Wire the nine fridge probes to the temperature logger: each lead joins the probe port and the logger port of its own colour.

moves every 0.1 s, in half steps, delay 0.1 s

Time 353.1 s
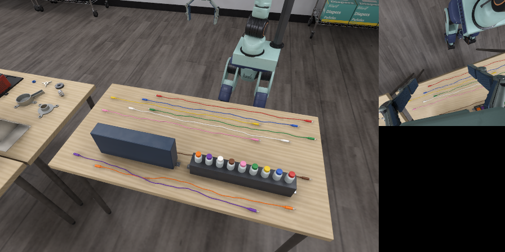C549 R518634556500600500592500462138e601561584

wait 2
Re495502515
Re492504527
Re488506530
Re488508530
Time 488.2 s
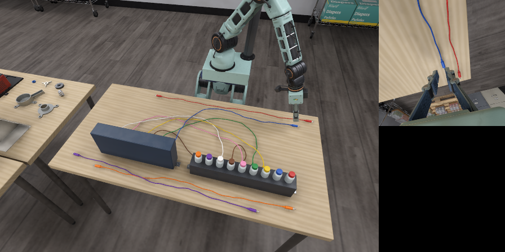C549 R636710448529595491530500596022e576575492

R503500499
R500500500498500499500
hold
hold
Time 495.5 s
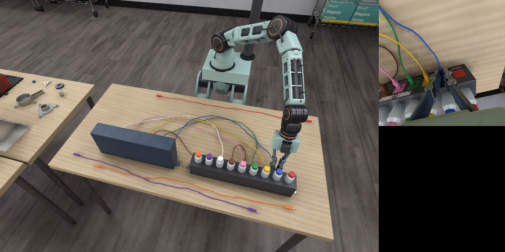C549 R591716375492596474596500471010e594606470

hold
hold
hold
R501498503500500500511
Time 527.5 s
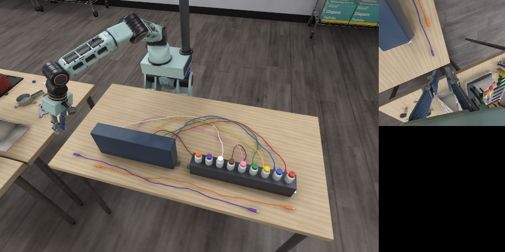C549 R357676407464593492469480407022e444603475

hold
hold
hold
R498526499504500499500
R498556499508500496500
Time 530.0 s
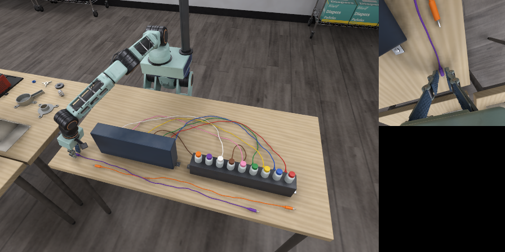C549 R356724407470595511467500406022e430635466

hold
hold
R499504502
hold
hold
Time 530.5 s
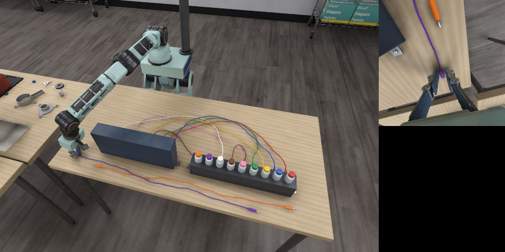C549 R356725407470595510467500406022e430636466

R500504500500500500490
R500504500500500500490
R500504500500500500480
hold
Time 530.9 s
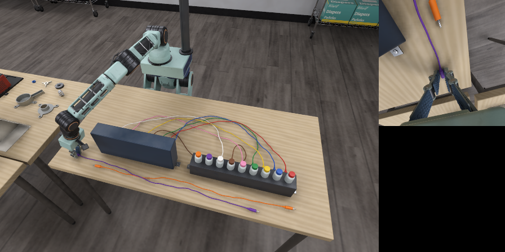C549 R356725407470595511467500406012e430636466

hold
hold
R501488498
R504466499
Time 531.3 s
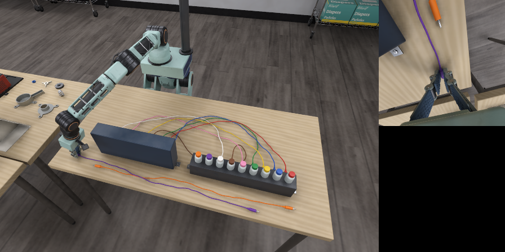C549 R356725407470595511467500406010e430636466

R509438497
R516414495502498501500
R516426497502498501500e520466504
R509464499
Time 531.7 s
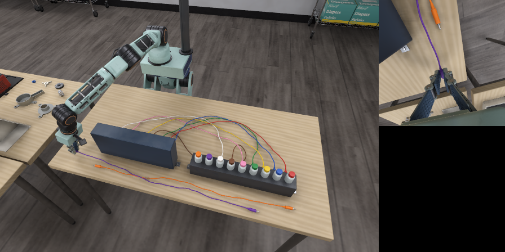C549 R358713406470595510467500405010e432629467

R500494500
hold
hold
hold
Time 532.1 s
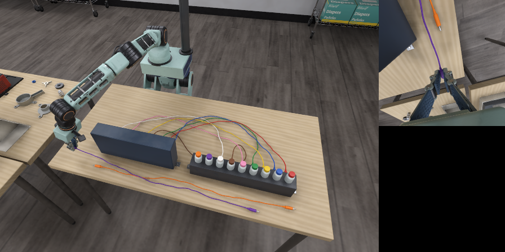C549 R359708406470595511468500405010e434627467

R516456495501492504500
R535412490502486507500
R551392485503480509500
R556406482505478512500
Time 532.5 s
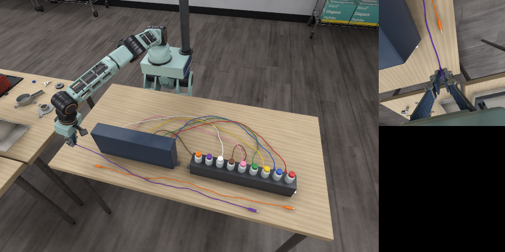C549 R364696405466594509475500403010e439621468

R565412479502474513500
R572418479502470513500
R579426475503468511500
R586436473501470509500
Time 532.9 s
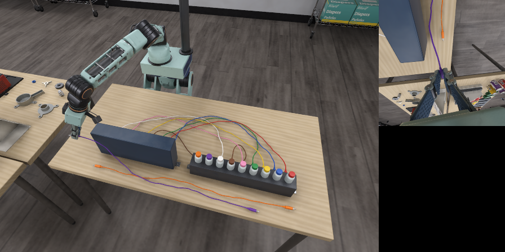C549 R378677400456590502496500400010e455608472

R593438473499470508500e570462531
R592440474499468508500
R593442473499468508500
R592444474499468508500
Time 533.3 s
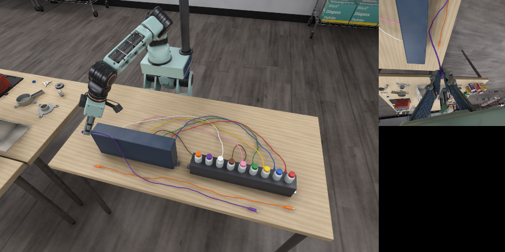C549 R398664394451587490520500402010e469599479

R593442473498468508500
R592442474498468508500
R593442473498466508500
R593442473496468507500
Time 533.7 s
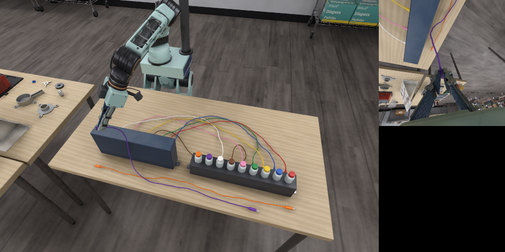C549 R418651388450583477543501410010e479592488

R592442474496468507500
R592442474496468507500
R594440473494466506500
R592442474494466506500e518484529
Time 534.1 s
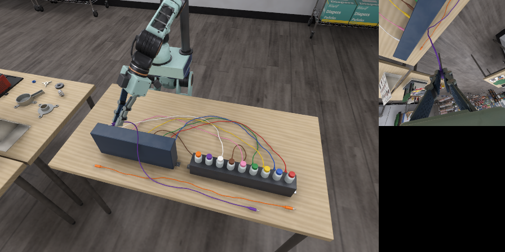C549 R439638383453579462564501423010e485586495

R592442474494466505500e517488524
R593442473494468505500e509490519
R592440474492468506500e505488518
R592440474492466504500e503492516
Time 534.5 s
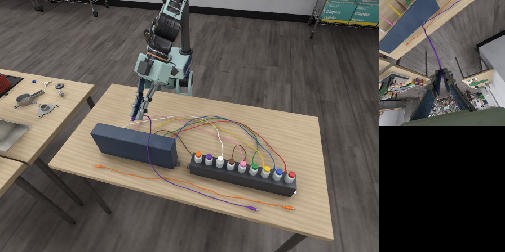C549 R459625377461576447581501442010e488584501

R592440474492466504500e499494508
R590446480493466502500e498494506
R591454506501468498500e496490513
R587468538510474495500e494484519
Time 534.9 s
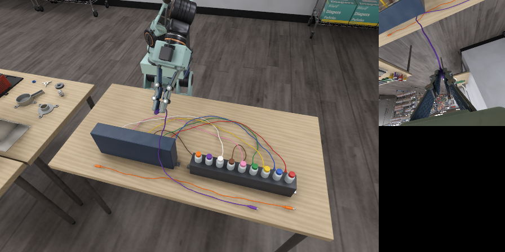C549 R480613373475572436593501464010e488582503

R561494572521484492500
R539520596532494491500
R527530607537500491500
R523534608537500491500
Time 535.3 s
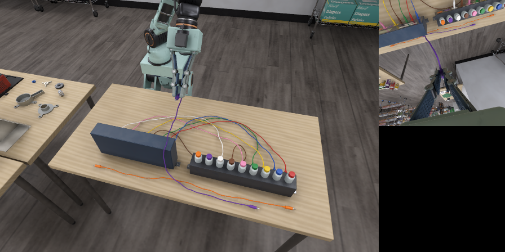C549 R492613389485583447597501474010e487577509

R508538607532500491500
R489538608528502492500
R462540599521502494500
R443540587514502496500
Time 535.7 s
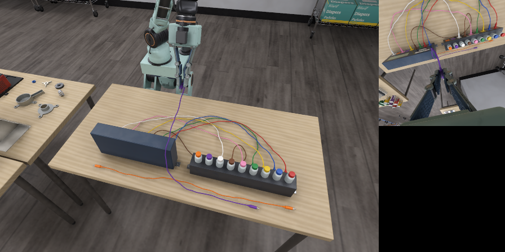C549 R493621412491593465597500474010e482570520

R427540578509502499500
R420538573
R419538571
R419538571
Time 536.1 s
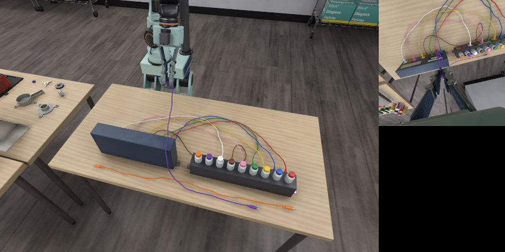C549 R477629429492595469596500474010e468562535

R417538570
R420536569
R420538569e406504558
R421538565e411510556
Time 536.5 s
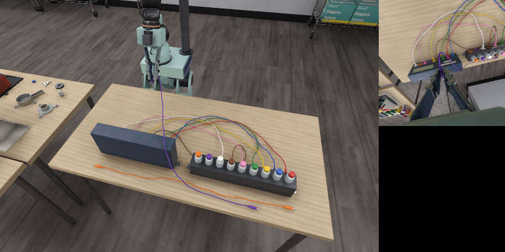C549 R459638444492595469596500474010e448560549

R423548559
R425560552
R440576529502500501500
R454594506e512496483
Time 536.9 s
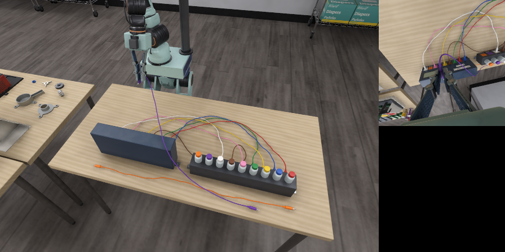C549 R443650456492595469596500474010e431562560

R471604485504500501500e546486447
R484604472
R491588470500500500500
R492568472e633500418
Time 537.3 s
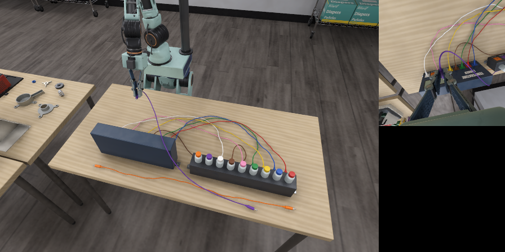C549 R437672453492596472597500474010e441560551

R490560472e621512415
R489572469499500502500
R487586467
R489594461
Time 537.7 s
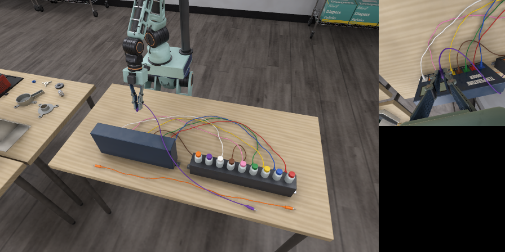C549 R435687447492596472596501474010e466562531

R489598455501500498500
R488592450
R487580448
R488562450
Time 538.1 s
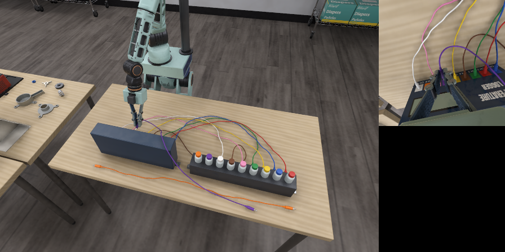C549 R431708438492596473596500473010e467572507

R493540456
R497522470e501524469
R500510487e506512487
Re503502499
